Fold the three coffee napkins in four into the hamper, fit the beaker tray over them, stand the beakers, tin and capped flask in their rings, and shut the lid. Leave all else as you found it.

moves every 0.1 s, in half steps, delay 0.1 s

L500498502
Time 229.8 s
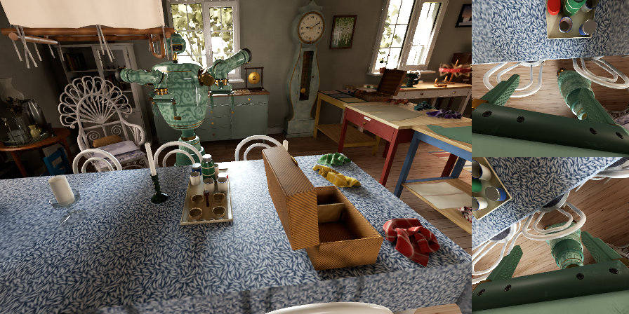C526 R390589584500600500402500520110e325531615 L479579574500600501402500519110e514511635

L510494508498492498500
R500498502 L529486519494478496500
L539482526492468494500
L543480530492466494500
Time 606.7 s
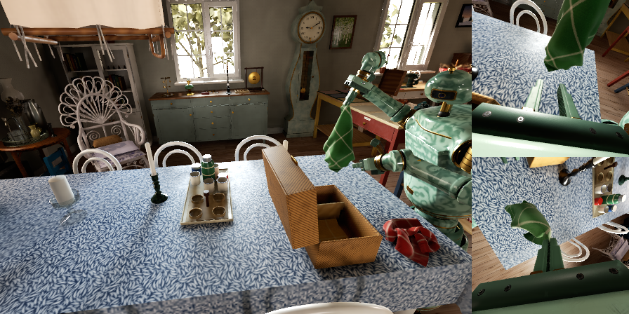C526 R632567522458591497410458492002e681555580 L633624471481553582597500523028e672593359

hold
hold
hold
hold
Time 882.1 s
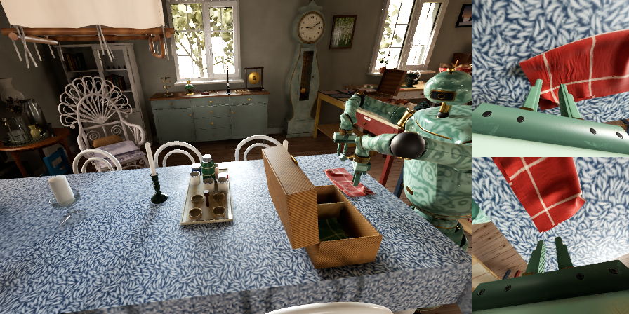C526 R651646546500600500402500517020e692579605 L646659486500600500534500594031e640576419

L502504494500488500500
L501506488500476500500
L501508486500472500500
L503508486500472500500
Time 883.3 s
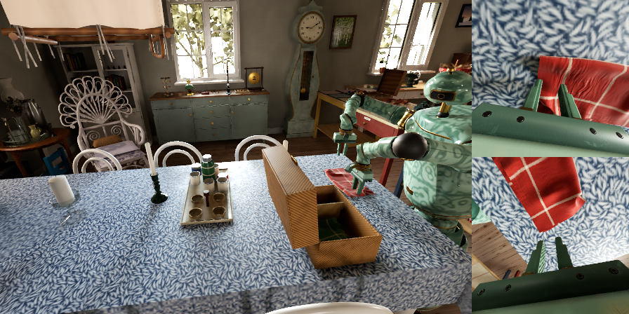C526 R651646546500600500402500517020e692579605 L646667480501600499491501600031e640576417

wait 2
L502500500
L502502500
L502506500
L500508500
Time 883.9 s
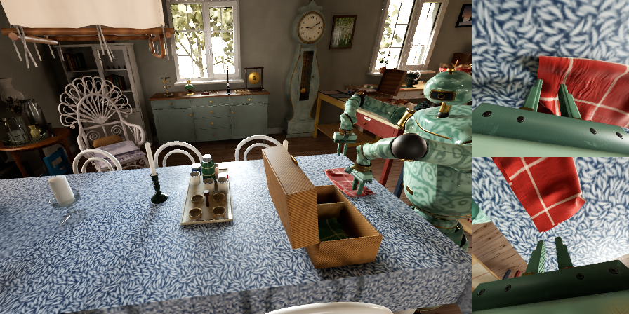C526 R651646546500600500402500517020e692579605 L647668480501600499491501600031e640577418

L500508500498500502500
L502506500
L502506500
L502508498
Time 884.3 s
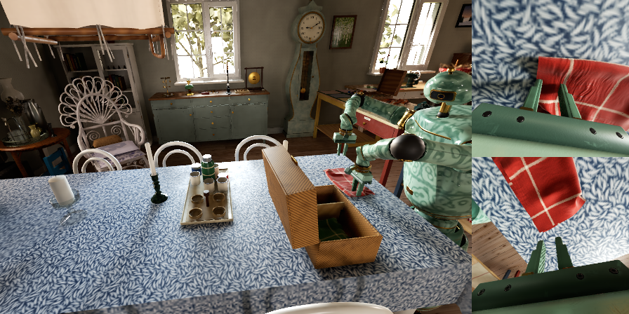C526 R651646546500600500402500517020e692579605 L646669480500600498491502600031e640578419

L500508498
L500500500
hold
hold
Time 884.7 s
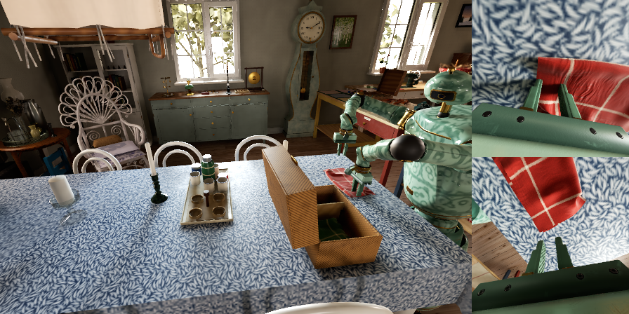C526 R651646546500600500402500517020e692579605 L647670480500600498491502600031e640579419

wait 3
L502500498
hold
L500502498
L500504500
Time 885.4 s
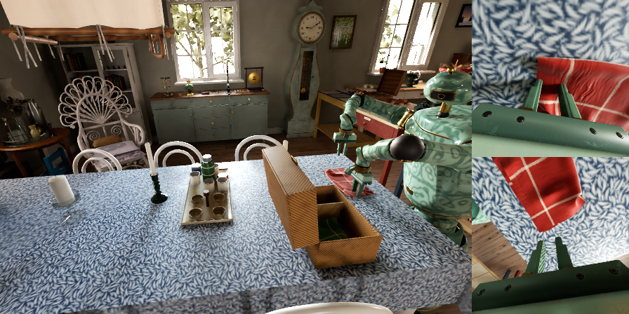C526 R651646546500600500402500517020e692579605 L646670480500600498491502600031e640578419

hold
hold
L500504500500502500496
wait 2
L502506498
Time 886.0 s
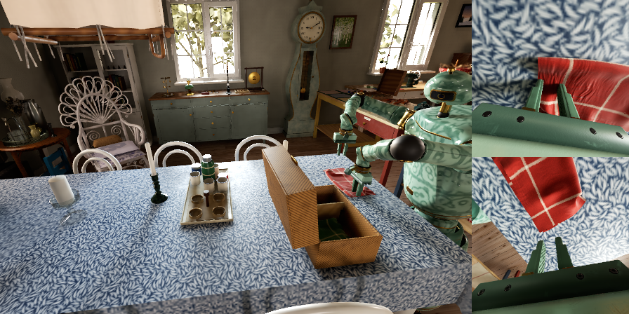C526 R651646546500600500402500517020e692579605 L646670480500600499492501600027e640579418

L502506498500500500497
hold
L500504500500500500496
hold
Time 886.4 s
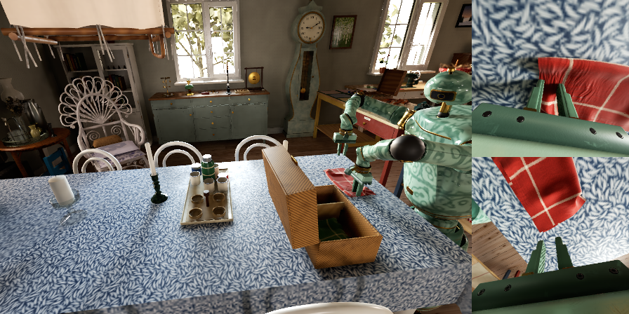C526 R651646546500600500402500517020e692579605 L647670480500600499492501600021e640579418

L500504500500500500496
hold
L500506500500500500496
hold
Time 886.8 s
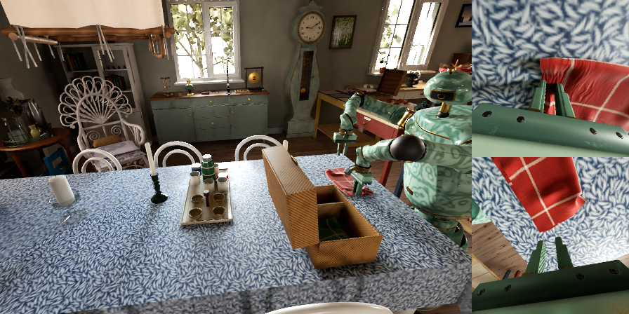C526 R651646546500600500402500517020e692579605 L646670480500600499492501600014e640579418

L502504500500500500496
hold
L500504500500500500497
hold
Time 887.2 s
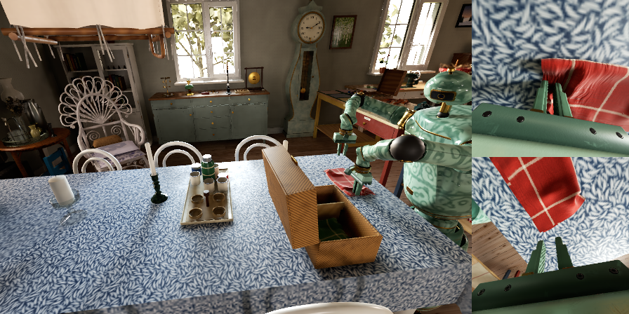C526 R651646546500600500402500517020e692579605 L646670480500600498492501600012e640579418

L502506500500500500497
hold
L502504500
hold
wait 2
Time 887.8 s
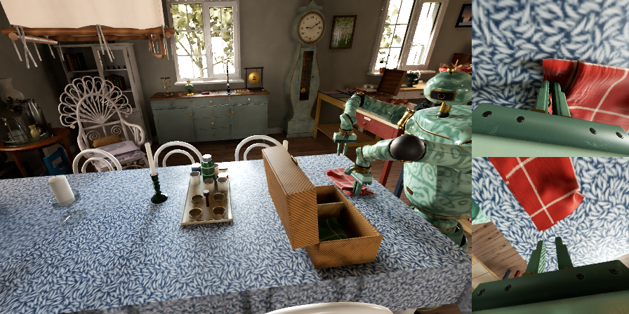C526 R651646546500600500402500517020e692579605 L646670480500600498492502600008e640579418

hold
hold
L500506500
hold
L502504500
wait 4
L500506500
hold
L502504500
hold
hold
hold
L500506500
hold
hold
L502504500
hold
hold
hold
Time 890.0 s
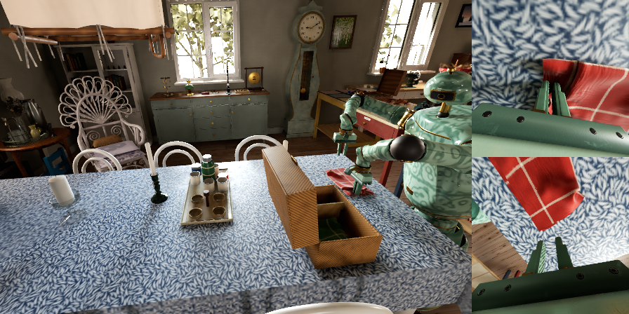C526 R651646546500600500402500517020e692579605 L646670480500600498492502600008e640579418

hold
L500506500
hold
hold
L502504500
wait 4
L500506500
hold
hold
L502504500
hold
hold
hold
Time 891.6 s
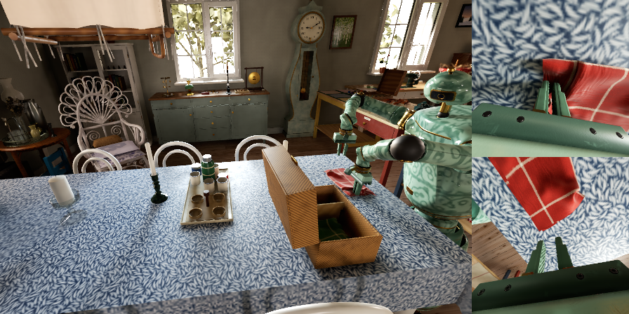C526 R651646546500600500402500517020e692579605 L646670480500600498492502600008e640579418

hold
L500506500
hold
hold
L502504500
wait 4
L500506500
hold
hold
L500500500500498500500
L502498500500498498500
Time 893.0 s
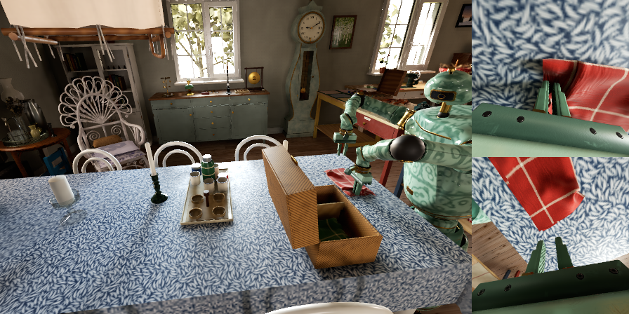C526 R651646546500600500402500517020e692579605 L646670480500600498491502600008e640579418

L502494500500498494500
L502488500499498488500
L500486500497500484500
L500486502497500484500
